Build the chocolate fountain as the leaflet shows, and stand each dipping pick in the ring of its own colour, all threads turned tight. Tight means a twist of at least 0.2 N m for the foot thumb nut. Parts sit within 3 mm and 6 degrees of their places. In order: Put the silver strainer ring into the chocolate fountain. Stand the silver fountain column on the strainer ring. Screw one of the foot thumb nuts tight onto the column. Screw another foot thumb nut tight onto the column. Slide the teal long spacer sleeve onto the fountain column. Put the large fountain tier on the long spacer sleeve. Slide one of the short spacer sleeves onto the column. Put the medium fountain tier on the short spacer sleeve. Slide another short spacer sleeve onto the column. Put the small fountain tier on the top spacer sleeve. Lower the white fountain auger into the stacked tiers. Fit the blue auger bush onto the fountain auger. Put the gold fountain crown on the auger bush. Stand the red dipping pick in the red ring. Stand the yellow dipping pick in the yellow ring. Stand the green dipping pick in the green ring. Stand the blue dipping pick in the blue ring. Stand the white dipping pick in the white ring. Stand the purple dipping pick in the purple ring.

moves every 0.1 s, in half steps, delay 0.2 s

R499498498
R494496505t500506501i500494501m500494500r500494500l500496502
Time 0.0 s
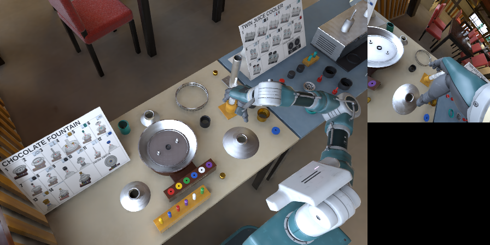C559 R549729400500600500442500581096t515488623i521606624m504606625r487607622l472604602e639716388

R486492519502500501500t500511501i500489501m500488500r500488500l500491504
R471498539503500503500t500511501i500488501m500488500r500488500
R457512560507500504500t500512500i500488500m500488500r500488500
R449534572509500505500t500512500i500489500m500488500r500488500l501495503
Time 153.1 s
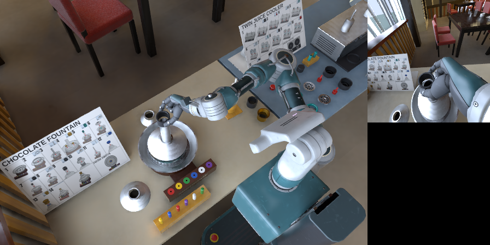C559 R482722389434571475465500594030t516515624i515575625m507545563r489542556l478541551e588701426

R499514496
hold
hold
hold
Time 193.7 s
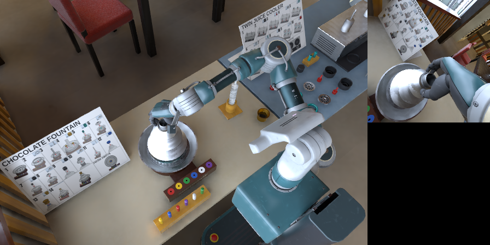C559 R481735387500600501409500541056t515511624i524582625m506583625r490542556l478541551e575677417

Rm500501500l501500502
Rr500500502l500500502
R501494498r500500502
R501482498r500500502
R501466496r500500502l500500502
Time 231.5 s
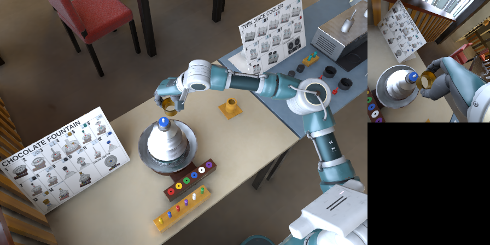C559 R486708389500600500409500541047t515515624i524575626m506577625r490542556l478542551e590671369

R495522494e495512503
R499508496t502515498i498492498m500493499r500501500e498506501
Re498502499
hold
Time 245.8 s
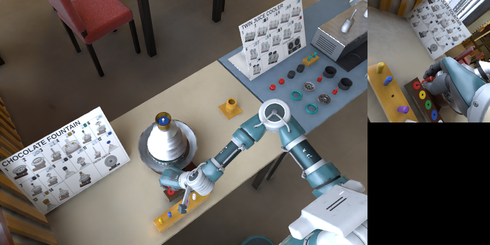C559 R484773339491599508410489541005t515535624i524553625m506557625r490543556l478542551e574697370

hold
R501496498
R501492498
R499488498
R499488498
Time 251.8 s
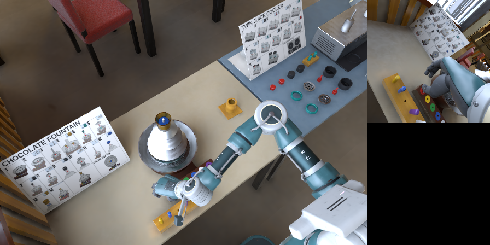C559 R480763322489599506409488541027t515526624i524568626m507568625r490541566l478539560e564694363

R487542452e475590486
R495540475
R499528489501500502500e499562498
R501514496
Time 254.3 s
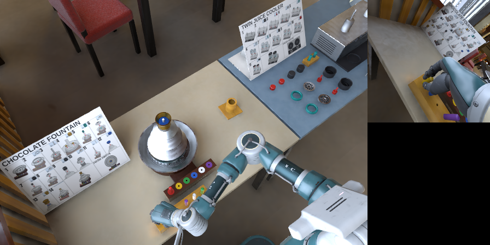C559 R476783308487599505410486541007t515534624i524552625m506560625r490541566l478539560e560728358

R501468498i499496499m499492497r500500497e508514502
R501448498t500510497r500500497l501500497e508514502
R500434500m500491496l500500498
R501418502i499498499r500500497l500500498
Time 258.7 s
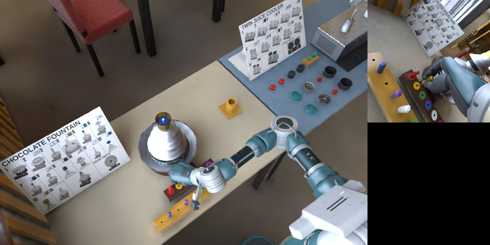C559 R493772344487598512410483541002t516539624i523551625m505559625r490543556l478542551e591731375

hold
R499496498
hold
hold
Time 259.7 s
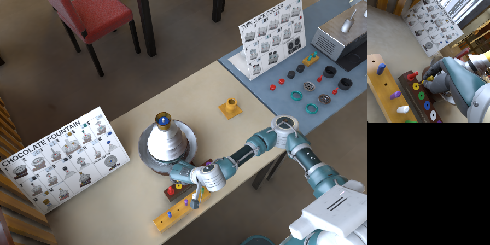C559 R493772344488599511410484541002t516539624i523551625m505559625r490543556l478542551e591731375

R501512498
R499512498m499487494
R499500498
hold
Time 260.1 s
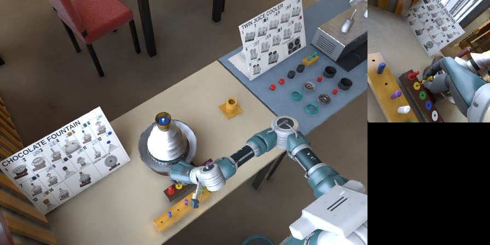C559 R493773345487599510410484541002t515538624i523551624m507559625r490543556l478542551e592732374

R501500498
hold
hold
hold
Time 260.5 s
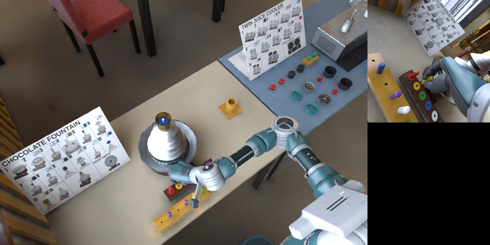C559 R493773345488599510410485541002t515538624i523551624m507559625r490543556l478542551e592732375

R499496498
R499492498
R499488498
R501488496
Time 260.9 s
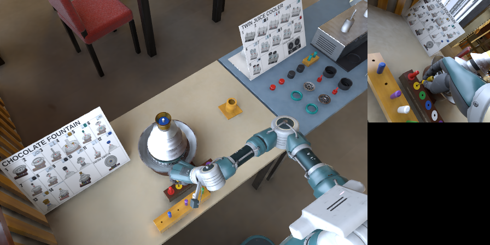C559 R493773345488599510410485541002t515538624i523551624m507559625r490543556l478542551e592732375

R501490496
hold
hold
R499500498t498514495i500501500m499486493
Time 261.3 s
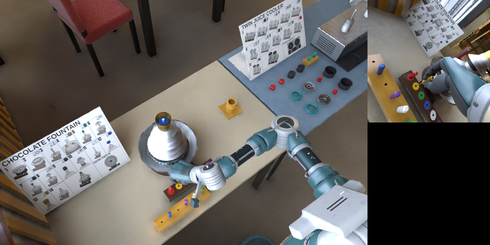C559 R493771345488599510410485541002t515538624i523551624m507559625r490543556l478542551e592731375

hold
R499504498499500498500
R499508496
R499512496499500498500
R499512496
R501512498
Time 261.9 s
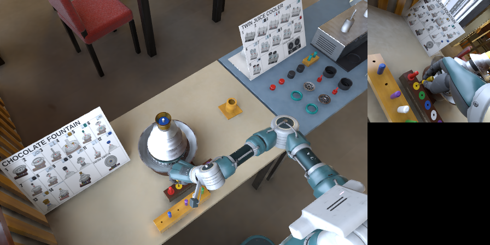C559 R493772344489599509410486541002t515538624i523551624m507559625r490543556l478542551e591731375

R501512498
R501512498
R501512498
R501512498
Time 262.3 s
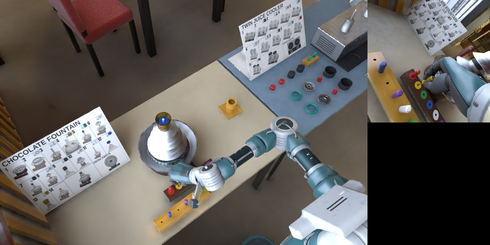C559 R493774344489599509410487541002t515538624i523551624m507559625r490543556l478542551e591733374

R501512498500500500500
R499510498
R499510498
R499512496
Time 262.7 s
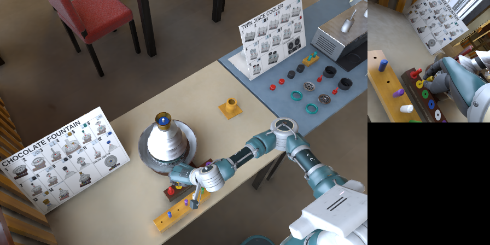C559 R493777344489599509410487541002t515538624i523551624m507559625r490543556l478542551e592734374

R501512496
R501512498
R499510498
R499512498
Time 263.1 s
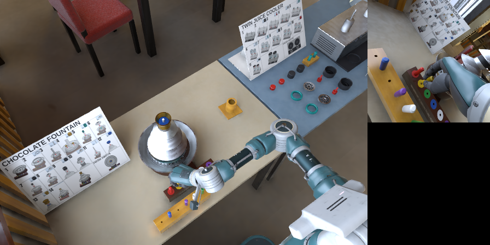C559 R493780344489599509410487541002t515538624i523551624m507559625r490543556l478542551e592736373

R499512496
R501512498
R501510498e502500501
R501510498e502500501
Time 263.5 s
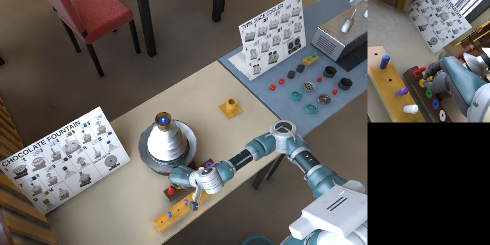C559 R493782344489599509410487541002t515538624i523551624m507559625r490543556l478542551e592737373

R501508498e502500501
hold
R499500498
hold
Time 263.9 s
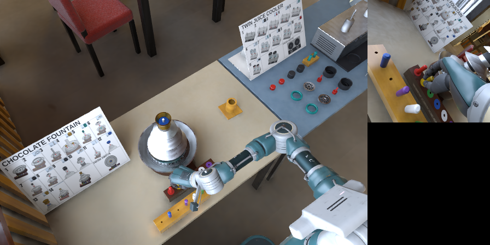C559 R493783344489599509410486541002t515538624i523551624m507559625r490543556l478542551e592737373

hold
R501500498
hold
hold
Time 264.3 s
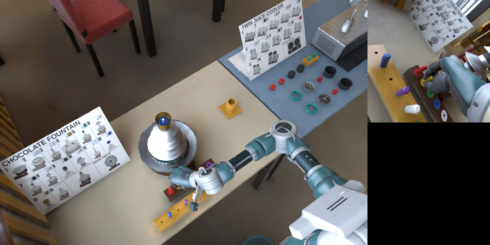C559 R493783344489599509410487541002t515538624i523551624m507559625r490543556l478542551e592737373

Rt499512496m499489495
Rt499505498m499496498
Rt500499500m500501500
Ri500501500
Rt500498500i500502500m501501500
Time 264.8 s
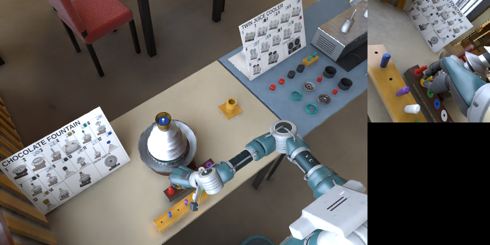C559 R493783344489599509410487541003t515538624i523552624m506560625r490543556l478542551e592737373

Rt500497500i500504500m500502500
Rt500495500i501508500m500504499r500500501l500500501
Rt500495500i500509501m500504499r500499502l501498503
Rm500501500r500498506l501498505
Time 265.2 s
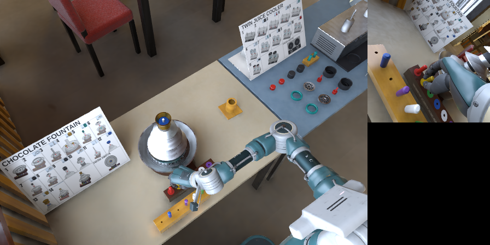C559 R493783344489599509410487541007t515535624i523553624m507562626r490543556l478542551e592737373

Ri500504501m499499500r500499504l500499503
R499498498l500500502
R501484498r500500502l500500502
R501466498m500499500
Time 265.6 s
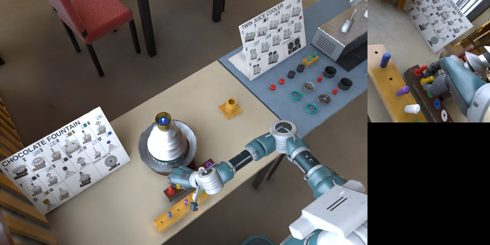C559 R493783344489599509410487541018t515531624i524562625m507565625r490541561l478540555e592737373

R502442499500502500500r500500502
R506426495500504500500t500497500i500504500m500503500r500500502l501500502
R524422491499510502500t500495500i500505500m500504500r500500502
R549432484498516501500r500500502e513470512
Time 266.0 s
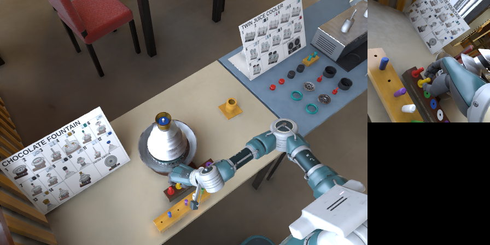C559 R493777344489599509410487542018t515530624i524563625m506564625r490541563l478540557e592735374

R576456477498520501500l500500501e528484513
R592480474497524503500r500499501e537500509
R585514474498522501500
R567538479498518501500
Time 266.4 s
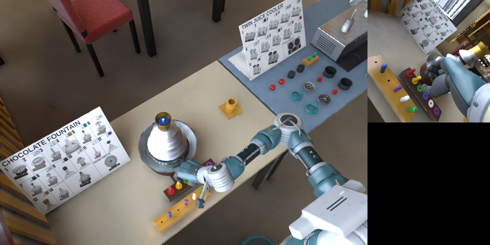C559 R502764342489599509415486550026t515526624i524568625m506567625r490541565l479540559e595729376

R538548484498512499500
R517542491500508500500
R504524495
R501510496
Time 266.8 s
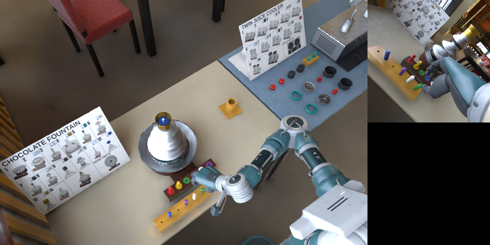C559 R516769338488599508422485561027t515526624i524568625m506568625r490540566l478540559e601735376

hold
R501500498
hold
R500510500
R498522499501502498500
R498536499
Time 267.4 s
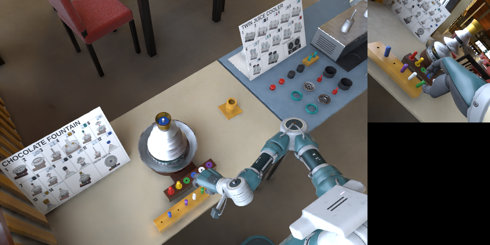C559 R517772338488599509423485562027t515526624i524568625m506568625r490540566l478540559e602737375

R499542498t500501500i500499500m500498500e507514496
R501540498t500504500i500496500m500496500
R501530498500500500500m500496500
R501518498t500504500i500496500m500496500
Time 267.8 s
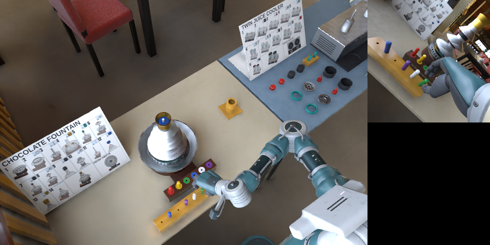C559 R517779338489599509424486563027t515526624i524568625m506567625r490540566l478540559e602740374

Rt500503500i500496500m500496500
Rt500503500i500496500m500496500
R499500498t500503500i500496500m500496500
Rt500503500i500496500m500496500
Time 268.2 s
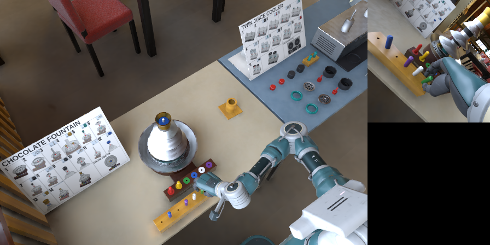C559 R517783338489599509424486563017t515530624i524563625m506562625r490540566l478540559e603741374

Rt500503500i500496500m500496500
Rt500503500i500495500m500495500
Rt499499500i500495500m500501500
Ri500495500m500501500
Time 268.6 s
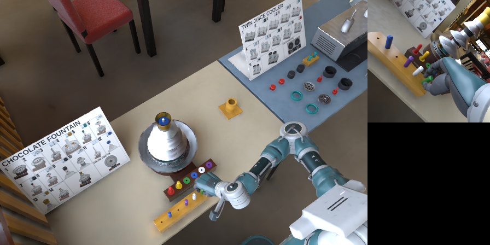C559 R517783338489599509424486563009t516533624i524557625m506558625r490540566l478540559e603741374

Rt500502500i499499500m500498499
Rt501510498i499498499m500494498r500500499l501500499
Rr500500497l501500497
Rt501510497i499496498m500494498
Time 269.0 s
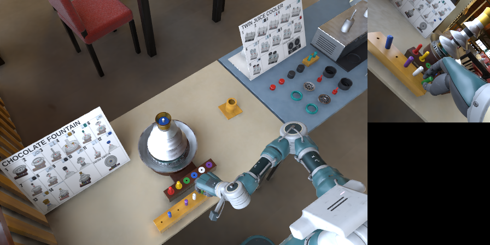C559 R517783338489599509424486563008t515533625i524553626m506557625r490540566l478540559e603741374

Rt500510497i499495498r500500497
Rt500511496m499493497r500500497l500500498
Rl500500498
Rr500500497l500500498
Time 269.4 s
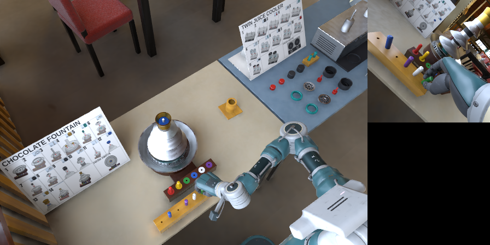C559 R517783338489599509424486563005t516535624i524553625m507557626r490540563l479540557e603741374

Rr500501497l500501498
R501486498
R501468498t499510497r500501498l500501498
R499446498
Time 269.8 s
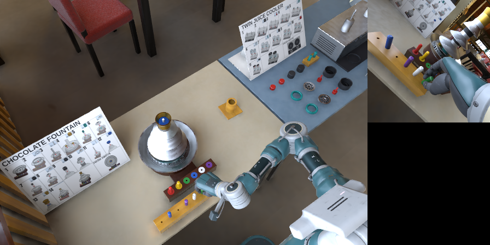C559 R517783338489599509424486563005t516535624i524553625m506557626r490540559l479540554e603741374

R499434498r500501498l500501498e488464513
R493424502500490500500
R487422509500480500500
R473436521501470498500r499501499
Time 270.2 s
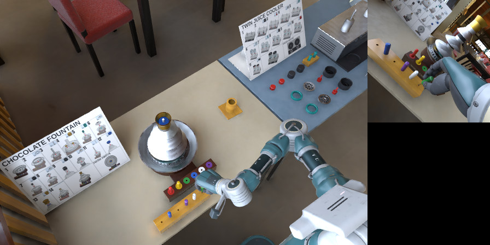C559 R517772338489599509423486563005t515535624i524553625m506557626r490541557l478541552e601734376

R459456531501466498500
R448480539500462500500t499511496m500492496r500501499
R448502541499462502500t499513496m500491496
R455528537499464502500t500515495i498495498r500501500
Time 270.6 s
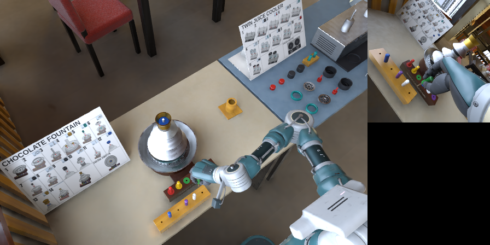C559 R510760343488599507412487545005t515535624i524553625m506557626r490542556l478542551e605727379

R464544529499468502500
R478550516499476502500m500490495e511514497
R490544505500484500500e509510499
R498526499500492500500
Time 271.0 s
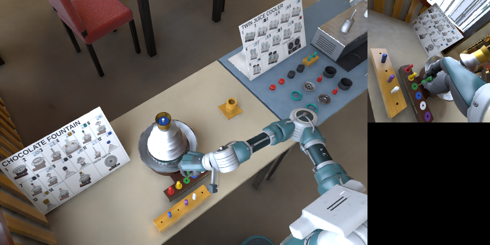C559 R502766350487599503403486522004t515535624i523553625m506557626r490543556l478542551e607728379

R499512498t499510497i500497499m499492497
Rm499492496
hold
hold
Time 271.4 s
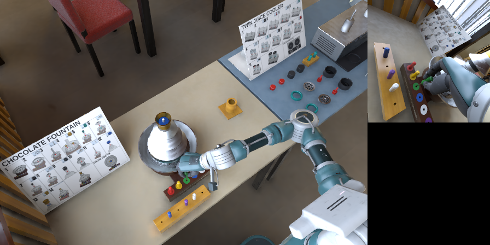C559 R501771351487599502402486517005t515535624i523553625m507557626r490543556l478542551e608729379

R499500496504500501500
R499502496506500500500
R499506496506500500500
R499510498504500499500
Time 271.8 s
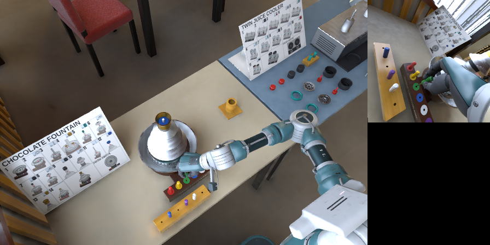C559 R501771351486599504403486517005t515535624i524553625m507556625r490543556l478542551e608729379

R499512498
R501512498
R501512496
R501512498
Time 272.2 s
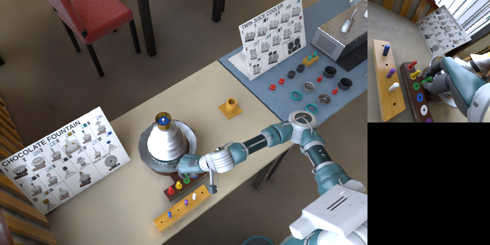C559 R501773351487599506402486517005t515535624i524553625m507556625r490543556l478542551e607730378

R499512498
R499512498
R501512496
R501512498
